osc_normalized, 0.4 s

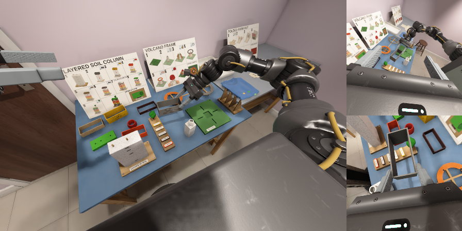R 496 -238 164, 8 70 -71, 99 -11 1, 58. L 425 99 475, 26 -92 -30, -95 -30 11, 110. Base. Head -25 52. Camera 119 -31 594, 56 -26 -79, -42 -91 0

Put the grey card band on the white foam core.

[-0.170, 0.325, 0.425, -0.002, -0.001, 0.062, 0.00, 0.000, 0.000, 0.000, 0.000, 0.000, 0.000, -1.00, 0.000, 0.000, 0.000, 0.000, 0.000]
